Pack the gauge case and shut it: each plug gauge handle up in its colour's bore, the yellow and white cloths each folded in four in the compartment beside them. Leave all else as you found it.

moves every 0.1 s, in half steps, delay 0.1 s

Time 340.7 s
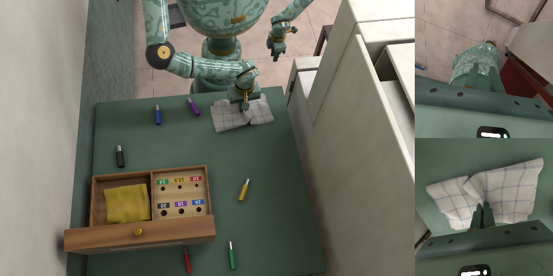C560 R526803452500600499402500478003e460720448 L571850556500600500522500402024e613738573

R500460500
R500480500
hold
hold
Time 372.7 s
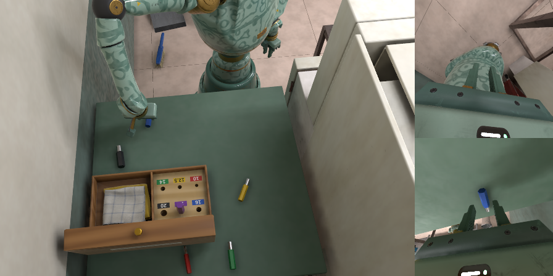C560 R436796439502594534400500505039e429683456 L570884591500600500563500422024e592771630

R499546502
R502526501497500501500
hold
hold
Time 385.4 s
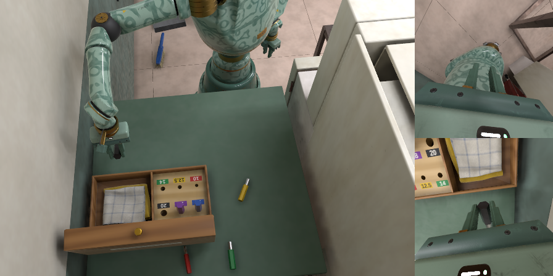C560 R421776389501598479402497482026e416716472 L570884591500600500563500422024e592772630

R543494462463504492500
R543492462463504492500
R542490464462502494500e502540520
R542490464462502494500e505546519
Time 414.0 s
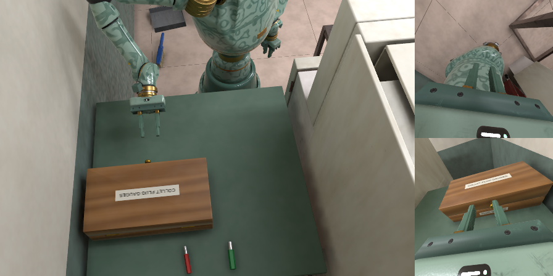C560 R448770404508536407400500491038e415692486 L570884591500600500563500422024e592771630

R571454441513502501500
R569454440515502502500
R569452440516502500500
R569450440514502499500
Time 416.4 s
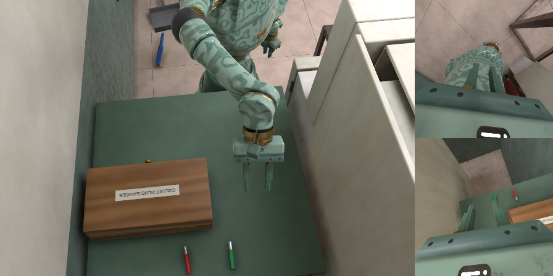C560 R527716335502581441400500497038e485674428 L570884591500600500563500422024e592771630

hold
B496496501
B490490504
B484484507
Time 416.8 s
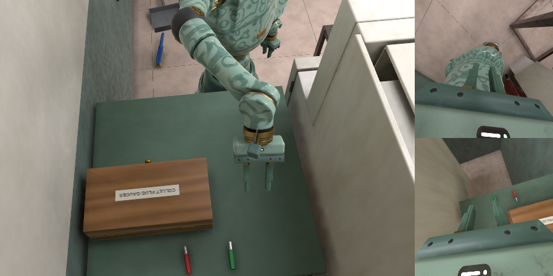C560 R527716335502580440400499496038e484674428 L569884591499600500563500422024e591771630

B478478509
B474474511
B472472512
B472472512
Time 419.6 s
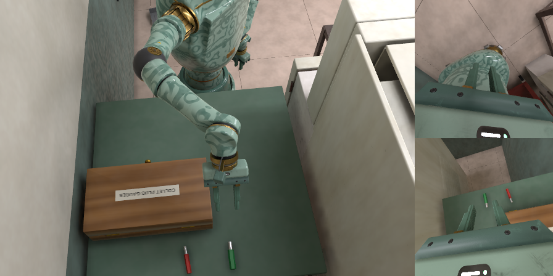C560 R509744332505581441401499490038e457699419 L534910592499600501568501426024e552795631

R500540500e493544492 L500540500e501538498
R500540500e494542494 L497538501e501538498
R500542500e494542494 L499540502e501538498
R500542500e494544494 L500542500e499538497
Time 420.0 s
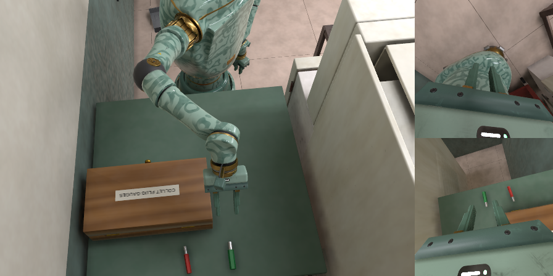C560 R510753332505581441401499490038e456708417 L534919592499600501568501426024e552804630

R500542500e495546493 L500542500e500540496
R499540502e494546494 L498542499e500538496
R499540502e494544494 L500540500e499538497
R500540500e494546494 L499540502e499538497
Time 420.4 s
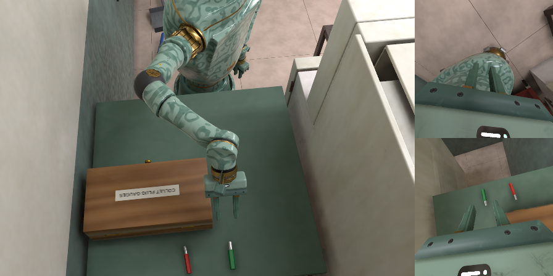C560 R509762332505581441401499490038e454718416 L534929592499600501568501426024e552812629

R502540501e495546493 L500540500e500538496
R499540502e494546494 L501542498e499538495
R499540502e492546493 L503542499e499538495
R499538502e494546494 L500540500e500536496
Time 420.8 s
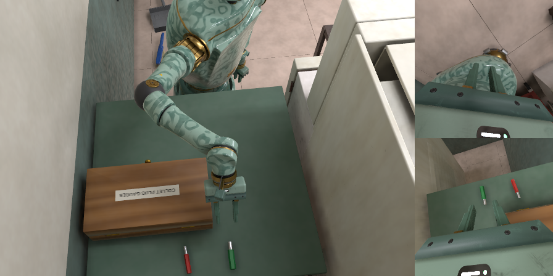C560 R509771332505581441400499490038e453728415 L534938592499600501568501426024e552821628

R499532502e493544496 L500534500e498534499
R499524502e495542497 L503528499498500499500e498528503
R497514501498500499500e496526500 L501520498e498520503
L501510498e496508500
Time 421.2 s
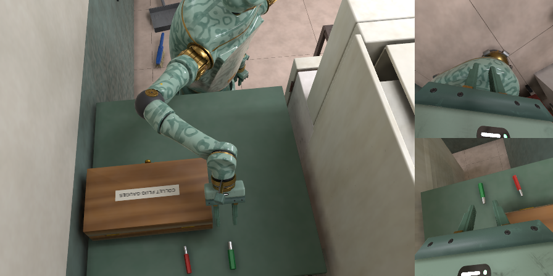C560 R509777333505581441400499490038e452738413 L534945592499600500568501427024e552828628

R498498503
hold
R500504500
hold
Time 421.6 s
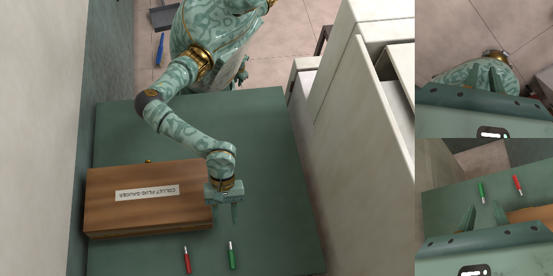C560 R509777333506580440400500490038e451739414 L535945592500600500568500426024e551829628

hold
R500506493502500501500
R501516478504500500500
R504532456507498500500
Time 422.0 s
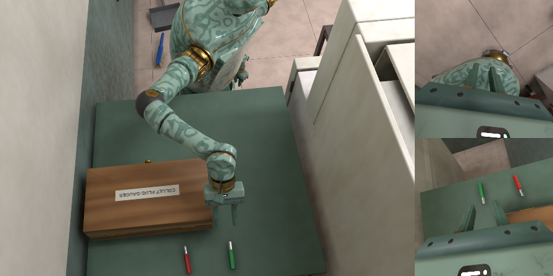C560 R509778332505581441400500490038e452739414 L535945592500600500568500426024e551829628

R504546438509498501500
R504552426511500502500
R506554422511502502500
R504544438509500501500
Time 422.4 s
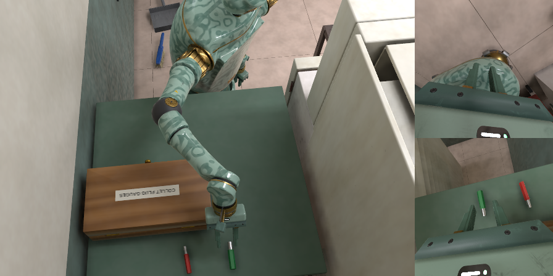C560 R510788318505585448401500490038e464742408 L535945592500600500568500426024e551829628

R503528458504500500500
R501512478501500498500
hold
hold
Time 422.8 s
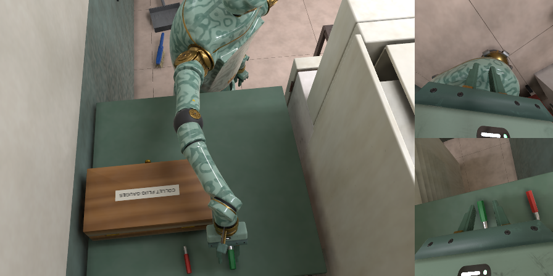C560 R511794310505587451401500490038e480750404 L535945592500600500568500426024e551829628

hold
R509514496499498502500
R518532492
R518546492
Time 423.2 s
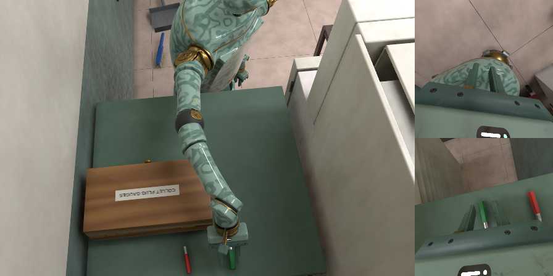C560 R512796309505587451401500489038e481751404 L535945592500600500568500426024e551829628

R510550494
R504538498
R501522498
R499508502
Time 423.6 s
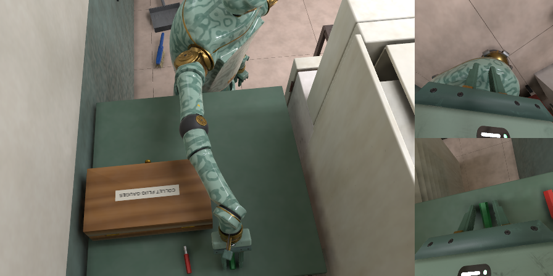C560 R515806308505587451401499489038e484756402 L535945592500600500568500426024e551829628

R499502502
hold
R500498500500500500462
R500498500
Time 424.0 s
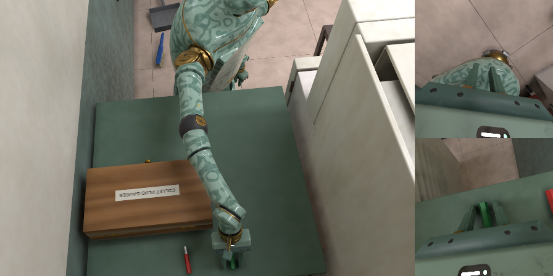C560 R514807308505587451401500489038e484756402 L535946592500600500568500426024e551829628

hold
hold
R499498502
R500490504
R502478508
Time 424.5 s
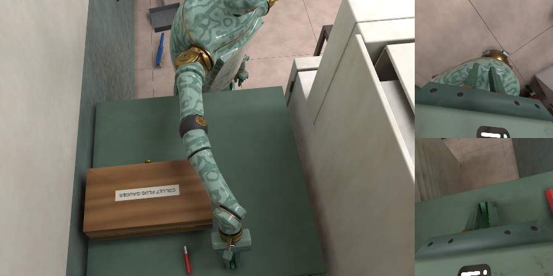C560 R515806308505587451401499489019e484756402 L535946592500600500568500426024e551829628

R508464523
R513458542
R518468566
R522484586502502501500
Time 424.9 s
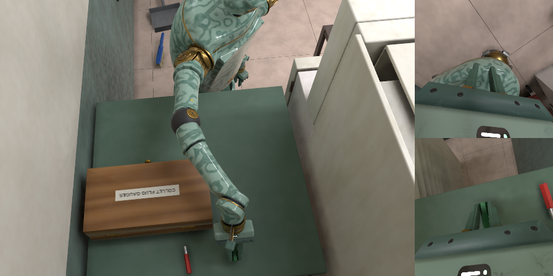C560 R517799315505587450401500489019e478749404 L535946592500600500568500426024e551829628

R525496600
R527500606502502501500
R528500608
R528500608502504501500e479462525
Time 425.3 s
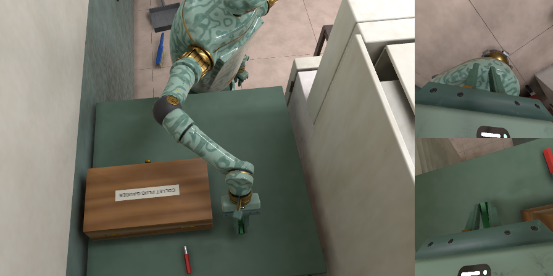C560 R522798336504587450400499490019e465740409 L535946592500600500568500426024e551829628

R528502608e490460525
R529500607502502501500 L502500501
R527500606502504501500
R526500607
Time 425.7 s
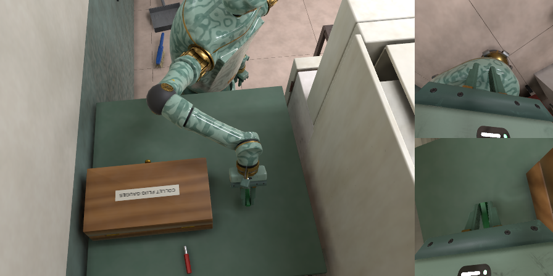C560 R528798359504587450400500492019e462732414 L535946592500600500568500426024e551829628

R528502608
R527502606503502499500e521468519
R523510592503504499500e521484508
R516518572e521500496
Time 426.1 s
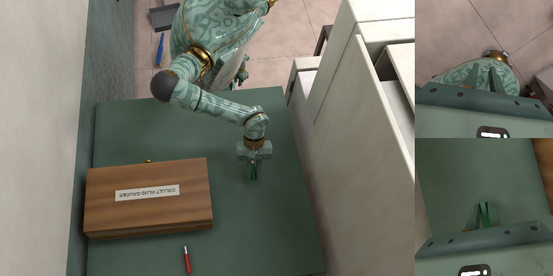C560 R534799382503587450400500495019e465723419 L535946592500600500568500426024e551829628

R512528544e515514486
R506532522e514520483
R502526508500500500500
R501514503
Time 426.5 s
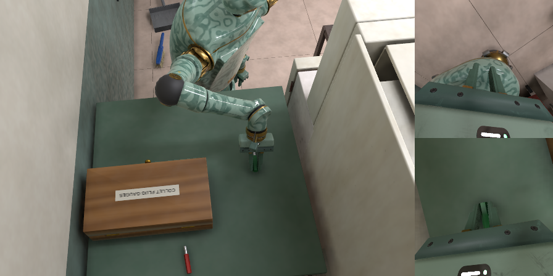C560 R536805390502587451400500495019e469725417 L535946592500600500568500426024e551829628

R500506500
hold
hold
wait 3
R499498502500500500514
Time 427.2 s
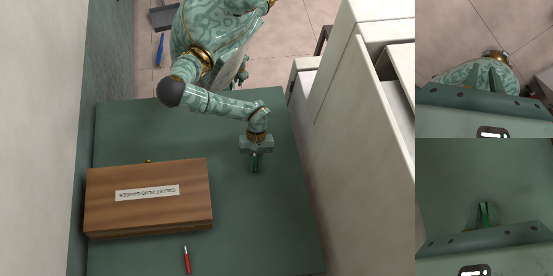C560 R536807390502587451400500495019e469726417 L535946592500600500568500426024e551829628

R499496502
R497488501
R498476499
R498456496
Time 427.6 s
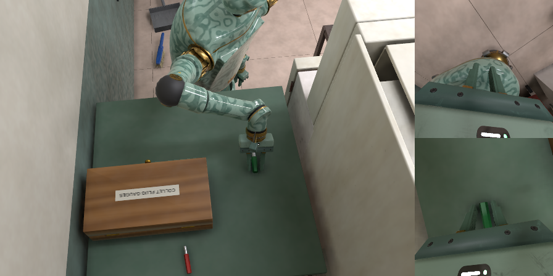C560 R536805390502587451400500495033e469725417 L535946592500600500568500426024e551829628

R494440490
R484438468
R473444443
R464454422
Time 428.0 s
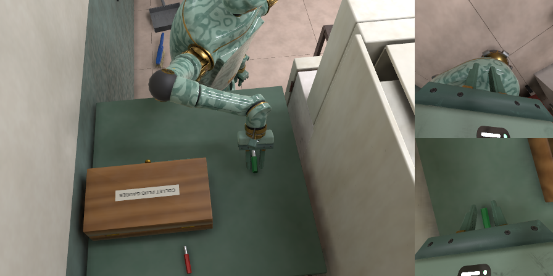C560 R533793385502587451400500495033e464723420 L535946592500600500568500426024e551829628

R460458410500500500500
R458460404e471534486
R458458404e481532485
R458460404
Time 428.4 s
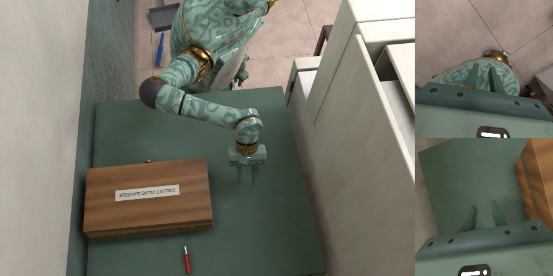C560 R525783365502587451400500495033e456729418 L535946592500600500568500426024e551829628

R457462406
R453472409
R448488410498498499500
R441510415497494501500
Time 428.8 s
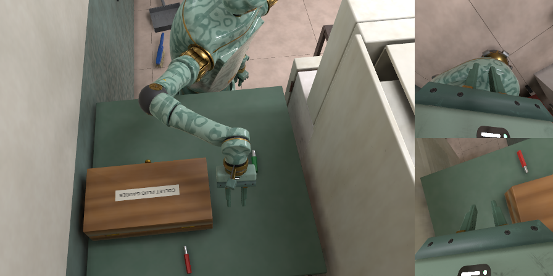C560 R515776345502587451400500495033e455734415 L535946592500600500568500426024e551829628

R433528420496492500500
R429538422496492500500
R429540422496490500500
R429540422496490500500
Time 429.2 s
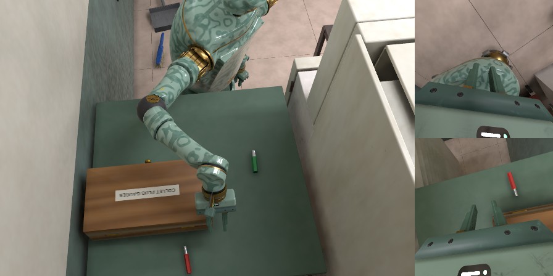C560 R501782327506587451401500489033e453743411 L535946592500600500568500426024e551829628

R428540424496492500500
R432538426496492500500
R438534432494492499500
R454524448496494500500
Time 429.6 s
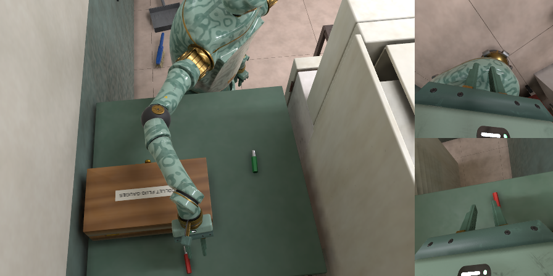C560 R486791311510586450402500482033e455750408 L535946592500600500568500426024e551829628

R471514467496496500500
R488504484
R496500495
hold
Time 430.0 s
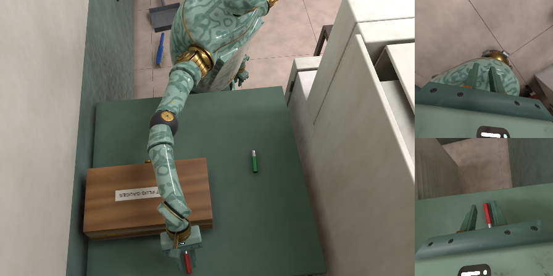C560 R480794305511585448402500479033e461754405 L535946592500600500568500426024e551829628

hold
R500516500
R500534500
R500546500
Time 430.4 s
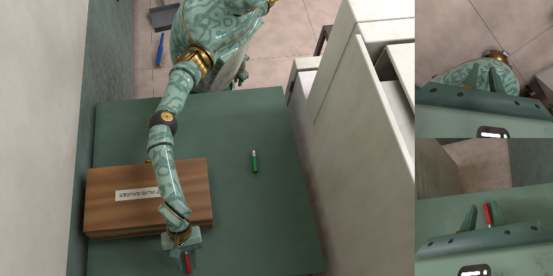C560 R481796305511585448402500479033e460754405 L535946592500600500568500426024e551829628

R500548500
R499538502
R499522502
hold
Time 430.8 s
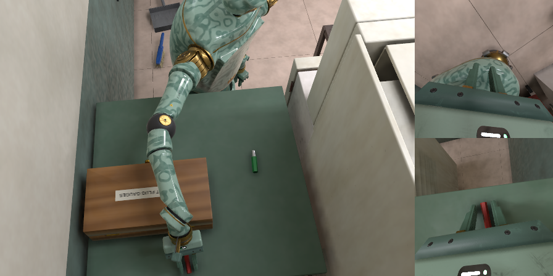C560 R480805305511585448402500479033e458758405 L535946592500600500568500426024e551829628

R500500500
R500498500502500501468
hold
hold
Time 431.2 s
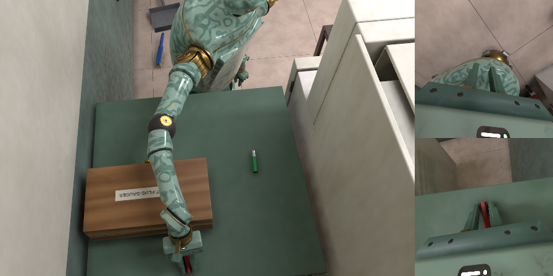C560 R481806305511585449402500479014e459758405 L535946592500600500568500426024e551829628

hold
R499498502
R499488502
R502474501
R519454504
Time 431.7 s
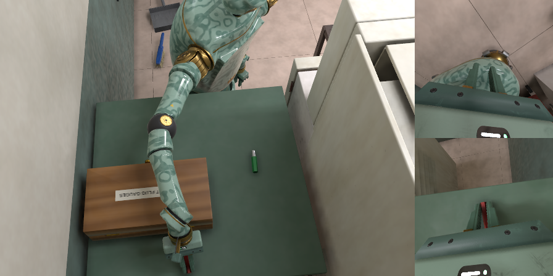C560 R480804305511585449402500479014e459758405 L535946592500600500568500426024e551829628

R537440508
R559438513
R579444520
R591456530
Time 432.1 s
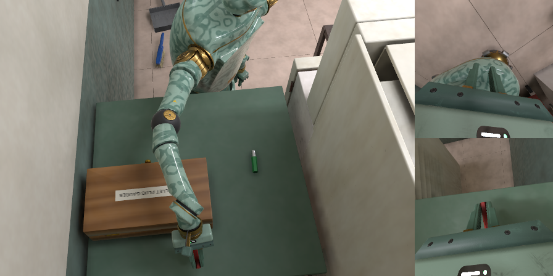C560 R490793307511585448402500480014e463752405 L535946592500600500568500426024e551829628

R596468542
R590480552500500500500
R582490561
R560502576500502500500
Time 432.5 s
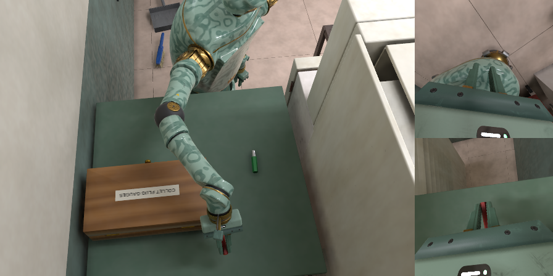C560 R511787317510585448402499480014e466745407 L535946592500600500568500426024e551829628

R535508592500504500500
R513514605501506498500
R505520611503506499500
R502522612502506501500
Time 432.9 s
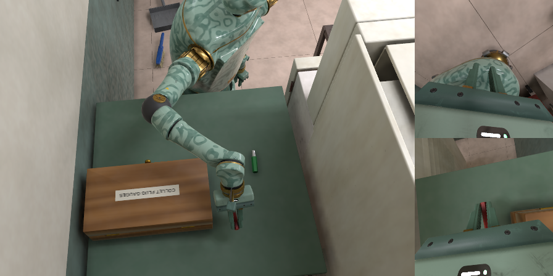C560 R517789337509584447401500483014e457741411 L535946592500600500568500426024e551829628

R502522612502506501500e460492521
R501520611503506502500
R501520611503506502500
R502522612502508501500
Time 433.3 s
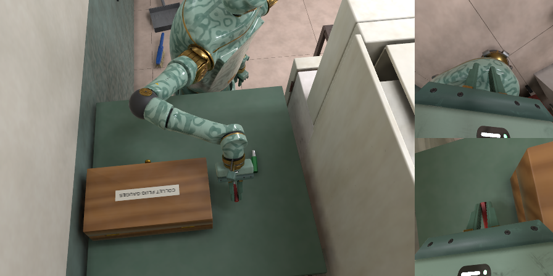C560 R518793361506584447401500488014e447739415 L535946592500600500568500426024e551829628

R502522609502508501500
R499526598503506499500
R499532582503504499500
R501536551
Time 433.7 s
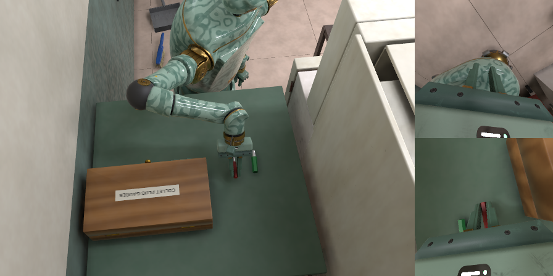C560 R518799383504584446400500493014e446734420 L535946592500600500568500426024e551829628

R501538526502502501500
R499530509
R499516502502500501514
R500506500
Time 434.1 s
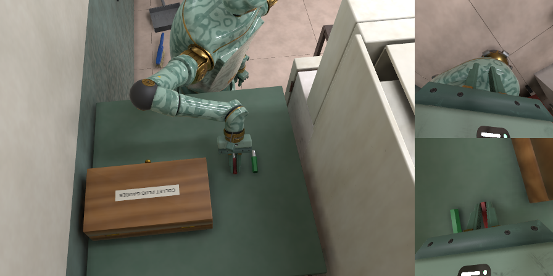C560 R518806389503585447400500494014e448732419 L535946592500600500568500426024e551829628

hold
hold
R499496502
R499484502
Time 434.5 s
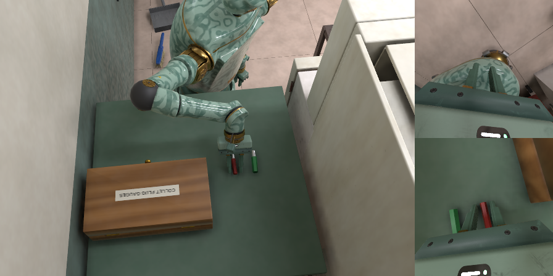C560 R518806388503585447400499494028e449733418 L535946592500600500568500426024e551829628

R500472500e492496507
R500466500
R500468500
R499478502
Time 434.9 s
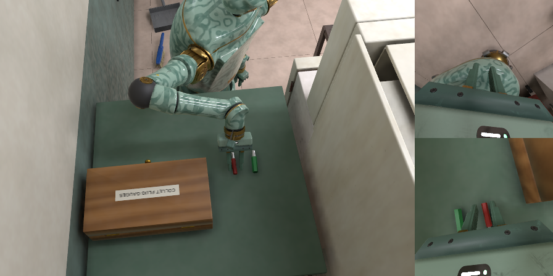C560 R518801388503585447400500494028e447732420 L535946592500600500568500426024e551829628

hold
hold
hold
R500496500 L500496500
R497488501e501476510 L501490498e494490503
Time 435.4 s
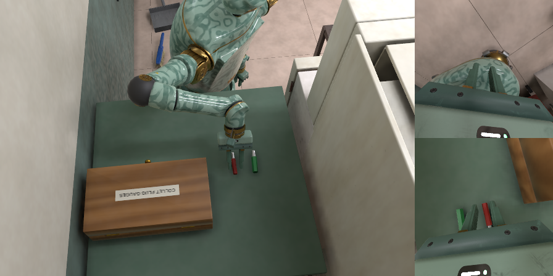C560 R518799389503585447400499494028e447730421 L535946592500600500568500426024e551829628

R497476501498500499500e504454516 L503480499498500499500e489480503
R496462502e505442519 L501468498e488468505
R498454503e505438519 L500458500e491462508
R499446502e504436521 L500450500e492458514
